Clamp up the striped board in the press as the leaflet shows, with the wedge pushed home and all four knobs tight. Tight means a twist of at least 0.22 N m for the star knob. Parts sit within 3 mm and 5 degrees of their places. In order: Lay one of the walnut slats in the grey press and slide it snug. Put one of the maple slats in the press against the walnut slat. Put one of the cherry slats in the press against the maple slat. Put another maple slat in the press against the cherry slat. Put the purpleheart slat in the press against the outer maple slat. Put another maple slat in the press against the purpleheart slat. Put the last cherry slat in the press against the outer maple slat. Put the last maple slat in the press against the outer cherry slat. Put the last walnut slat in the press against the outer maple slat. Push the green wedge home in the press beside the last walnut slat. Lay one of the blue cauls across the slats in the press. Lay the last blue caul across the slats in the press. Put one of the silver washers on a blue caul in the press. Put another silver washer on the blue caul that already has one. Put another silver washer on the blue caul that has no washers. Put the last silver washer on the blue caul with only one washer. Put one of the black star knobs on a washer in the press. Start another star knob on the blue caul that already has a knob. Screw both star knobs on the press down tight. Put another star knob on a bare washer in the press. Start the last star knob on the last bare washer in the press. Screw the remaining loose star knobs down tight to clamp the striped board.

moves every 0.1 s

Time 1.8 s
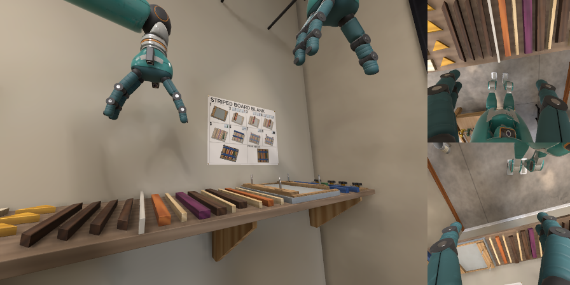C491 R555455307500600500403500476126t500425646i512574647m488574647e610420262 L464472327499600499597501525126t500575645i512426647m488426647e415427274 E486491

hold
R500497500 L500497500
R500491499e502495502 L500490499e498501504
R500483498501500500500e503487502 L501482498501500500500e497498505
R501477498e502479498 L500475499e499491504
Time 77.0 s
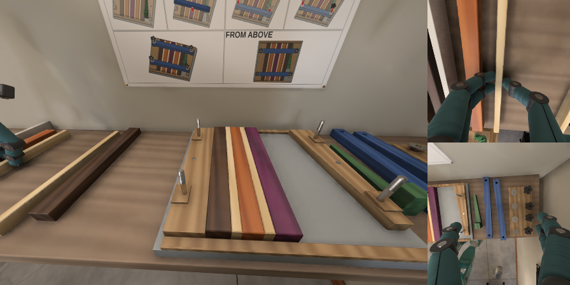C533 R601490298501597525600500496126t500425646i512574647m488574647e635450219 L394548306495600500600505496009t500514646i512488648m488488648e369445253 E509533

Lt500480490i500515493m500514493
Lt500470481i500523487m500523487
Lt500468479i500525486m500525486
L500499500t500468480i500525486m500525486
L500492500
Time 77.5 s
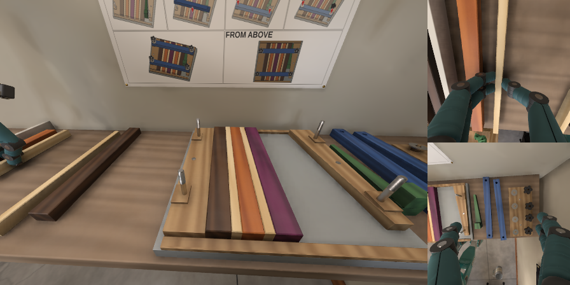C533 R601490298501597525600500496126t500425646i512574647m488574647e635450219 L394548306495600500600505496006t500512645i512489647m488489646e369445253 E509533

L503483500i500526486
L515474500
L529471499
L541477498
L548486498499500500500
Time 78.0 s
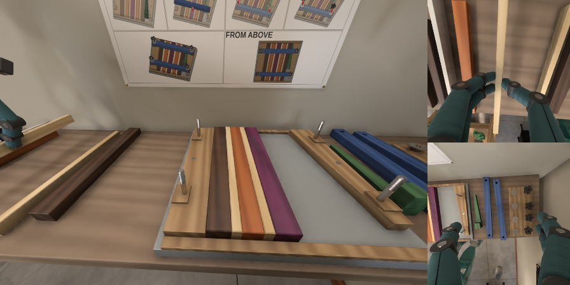C533 R601490298501597525600500496126t500425646i512574647m488574647e635450219 L405536306495600501600505496005t500511645i512489647m488489646e370442252 E509533

L552491498
L553491498499500500500
L553491497
L552491497499500499500e528490531
L551490498499500499500e530490530
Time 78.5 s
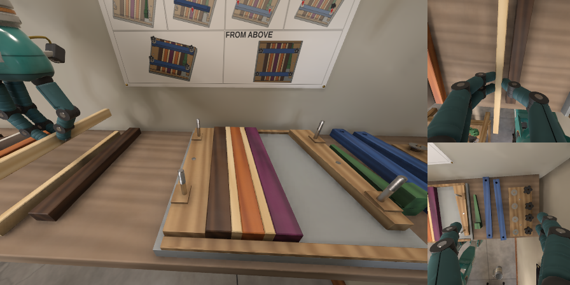C533 R601490298501597525600500495126t500425646i512574647m488574647e635450219 L431531305495600499600505496005t500511645i512489647m488489646e381439268 E509533

L552490498e533493530
L552491497499500500500e535494529
L552490497e538493527
L552491497499500499500e538494524
L552491498499500499500e541495522
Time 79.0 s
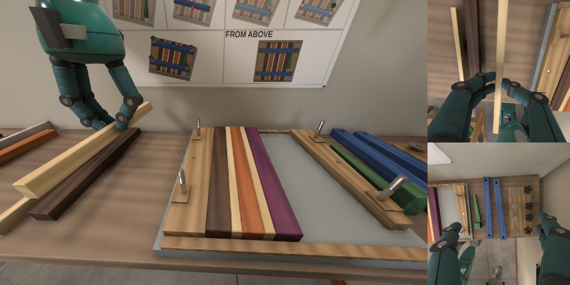C533 R601490298501597525600500495126t500425646i512574647m488574647e635450219 L462526304495600498600505496005t500511645i512489647m488489646e401435284 E509533

L551491498e543495519
L552492497499500500500e545498518
L552493498e545499515
L553496498e547501513
L552501498e547504510
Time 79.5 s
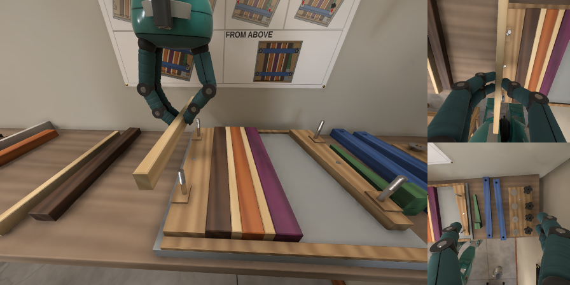C533 R601490298501597525600500495126t500425646i512574647m488574647e635450219 L490522303495600497600505496005t500511645i512489647m488489646e426434293 E509533

L551507497e548508508
L550512497e548512506
L550515497e548515504
L550517498500500499500e547517501
L550517498
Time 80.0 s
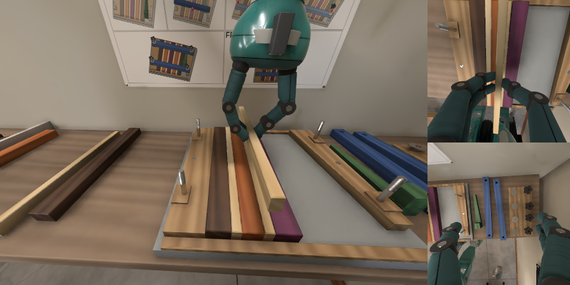C533 R601491298501597525600500496126t500425646i512574647m488574647e635450219 L515528302495600496600505496005t500511645i512489647m488489646e452441296 E509533

L547518498
L542520498
L527520499
L512517500
L503511500t500470481i500526485m500526486
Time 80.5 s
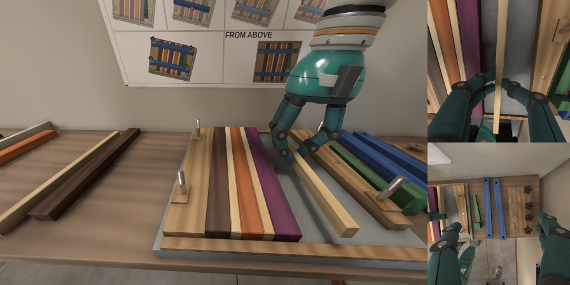C533 R601491298501597525600500496126t500425646i512574647m488574647e635450219 L535539302495600496600505496005t500511645i512489647m488489646e470452294 E509533

hold
L499500500
hold
hold
hold
L499503501
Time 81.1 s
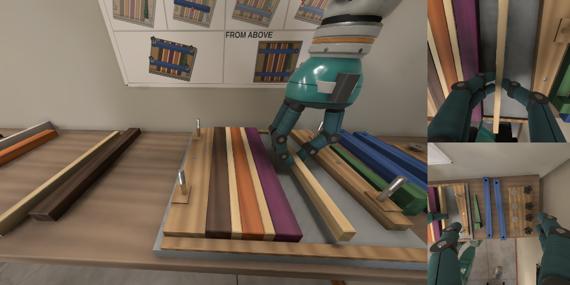C533 R601491298501597525600500496126t500425646i512574647m488574647e635450219 L535540302495600497600505496005t500512645i512489646m488489646e470452294 E509533

L498505501
L499506501
L500504502
L500503503
L500502503
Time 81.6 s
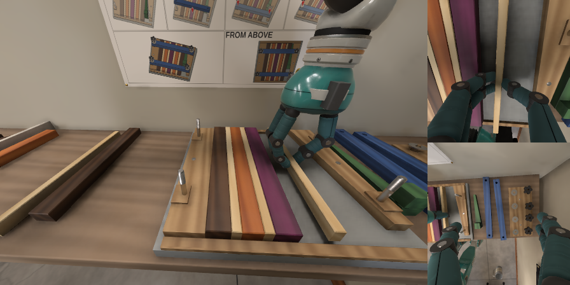C533 R601491298501597525600500496126t500425646i512574647m488574647e635450219 L535542303495600497600505496005t500512645i512489646m488489646e470454294 E509533

L500502501501500500500
L500503500502500500500
L500503499503500500500
L500503499
L500502500501500500500
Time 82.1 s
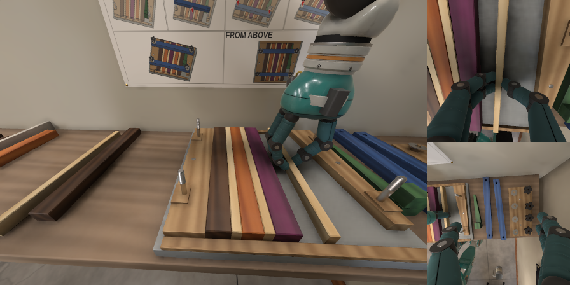C533 R601490298501597525600500496126t500425646i512574647m488574647e635450219 L535543303495600500600505496005t500512645i512489646m488489646e470454294 E509533

L500501500
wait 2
Lt500484493i500514494m500514494
Lt500501500i500501500m500501500
Lt500501500i500499500m500499500
Lt500502500i500497500m500497500
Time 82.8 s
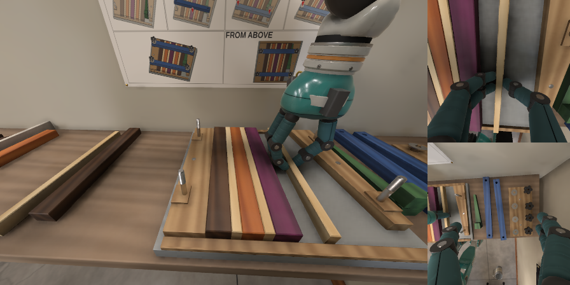C533 R601491298501597525600500496126t500425646i512574647m488574647e635450219 L535543303495600500600505496010t500514645i512488647m488488647e470453294 E509533

Lt500502500i500497500m500497500
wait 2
Li500498500m500498500
L500500500500500501500t500501500
L501499500500500504500
L502498500501500509500t500501500
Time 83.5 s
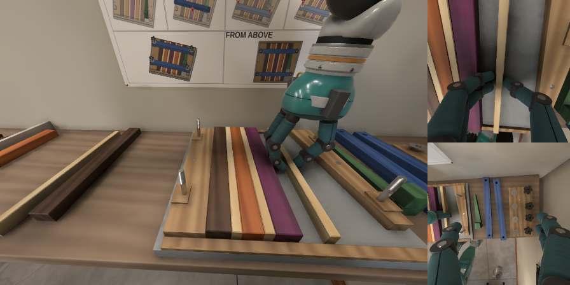C533 R601490298501597525600500496126t500425646i512574647m488574647e635450219 L535544303493600500600507496016t500517645i512484647m488484647e472454293 E509533

L503498500501500514500
L503498500501500516500
L502498500501500515500
L496498500501500512500
L487499500500500507500
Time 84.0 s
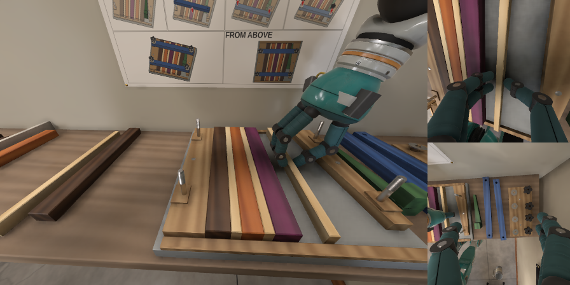C533 R601491298501597525600500495126t500425646i512574647m488574647e635450219 L535542303469595501595531496017t500517645i512484647m488484647e486458286 E509533

L481499501
L480499501
L484500501
Li500494502m500494502
L496501500i500490503m500490503
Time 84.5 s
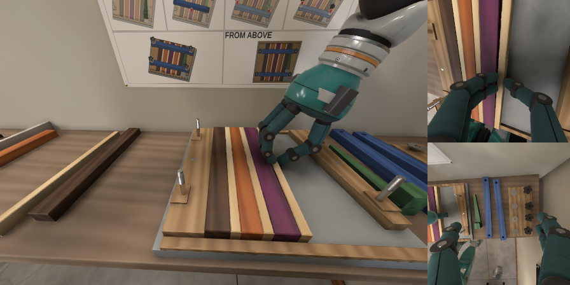C533 R601491298501597525600500496126t500425646i512574647m488574647e635450219 L528541303466594501594534496008t500517645i512492643m488492643e481455289 E509533

L500498500i500488504m500487504
L503493500i500490503m500488504
L504486500i500498501m500497501
L503487499i500502500m500502500
Lm500504499
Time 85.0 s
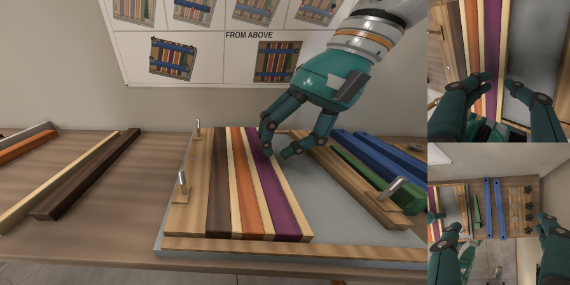C533 R601490298501597525600500496126t500425646i512574647m488574647e635450219 L529537303466594501594534496020t500517645i512481647m488480648e481452288 E509533

L500499500
hold
hold
L492500501t500507501i500494500m500494500
L482499501t500507500
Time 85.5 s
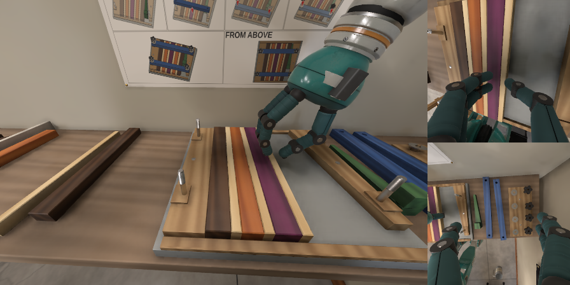C533 R601491298501597525600500496126t500425646i512574647m488574647e635450219 L526536303466594501594534497023t500520646i512481647m488481647e480452289 E509533

L468499502e474484511
L456499502
L450499502
L449499502
L448499502500500501500
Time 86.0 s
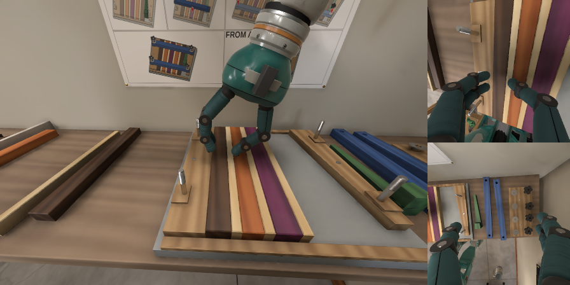C533 R601490298501597525600500496126t500425646i512574647m488574647e635450219 L502536304466594501594534496030t500524645i512477647m488477647e461443295 E509533

L448499502
L448499502
L448499502e457487499
L449499502e458488496
L448499502e456491494
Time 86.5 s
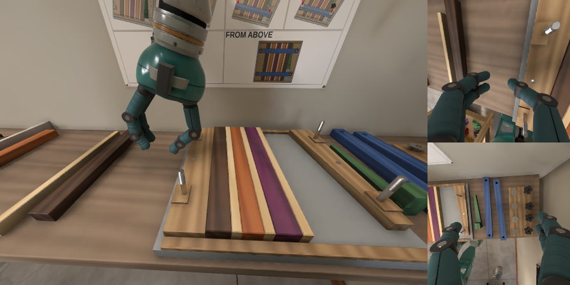C533 R601490298501597525600500496126t500425646i512574647m488574647e635450219 L474535304466594502594534497030t500524645i512477647m488477647e437436295 E509533

L448499503e455493492
L448500502e456494490
L449499502e456495487
L448498503e454495483
L448498503e458497481
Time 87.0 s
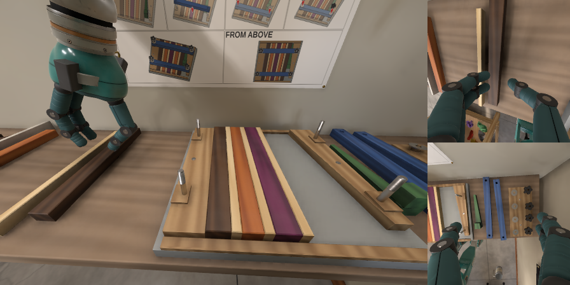C533 R601490298501597525600500496126t500425646i512574647m488574647e635450219 L445535305466594501594534496030t500524645i512477647m488477647e412433288 E509533

L448500502e455500478
L449500502e453509476
L447499502
L447499502e457510469
L448498502501500500500e460511466
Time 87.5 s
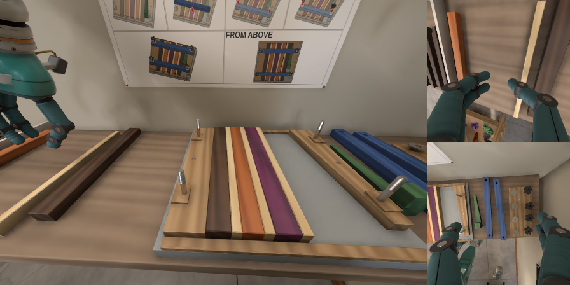C533 R601490298501597525600500496126t500425646i512574647m488574647e635450219 L417534306466594501594534496030t500524645i512477647m488477647e387436274 E509533

L448499502
L449500503500500498500
L451503503500500492500
L455504502500500487500
L461505501499500484500
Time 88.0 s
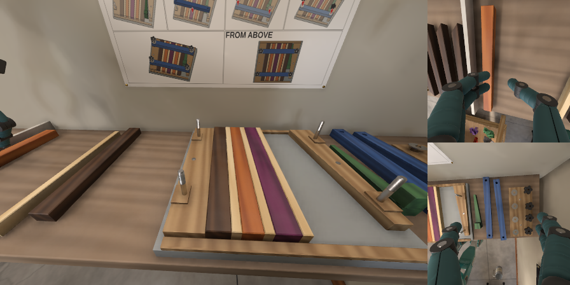C533 R601491298501597525600500496126t500425646i512574647m488574647e635450219 L392536307480598501598520497030t500524645i512477647m488477647e370441253 E509533

L469505501499501484500
L479505501500501488500
L487503502500500492500
L493501501500500496500
hold
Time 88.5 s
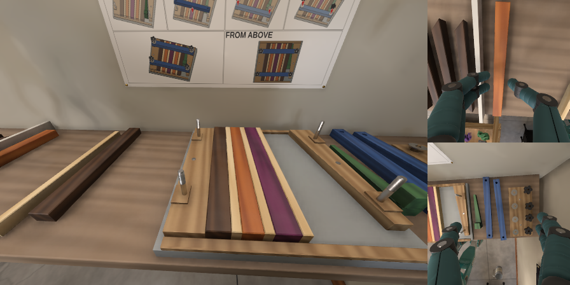C533 R601491298501597525600500496126t500425646i512574647m488574647e635450219 L383537307497600500600503496030t500524645i512477647m488477647e366443244 E509533

hold
hold
hold
L501506500
L501512499
L501518499
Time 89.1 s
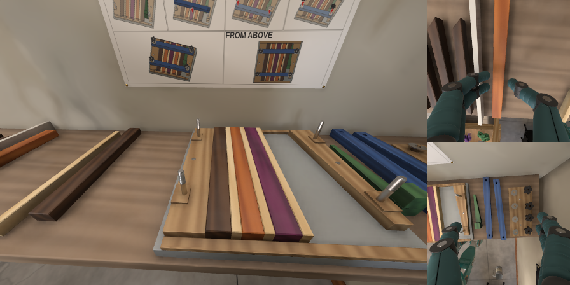C533 R601491298501597525600500496126t500425646i512574647m488574647e635450219 L384540307497600500600503496030t500524645i512477647m488477647e367444245 E509533

L501520499
L500518500
L500513500
L500507500
L500503499
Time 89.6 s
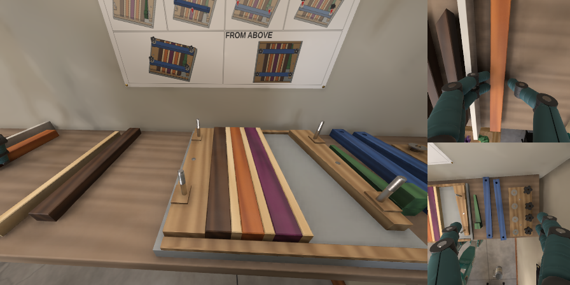C533 R601491298501597525600500496126t500425646i512574647m488574647e635450219 L384547307496600500600504496030t500524645i512477647m488477647e368445249 E509533

hold
Li500500499
Lt500496500i500505499m500504500
Li500505500m500505500
Lt500495500m500505500
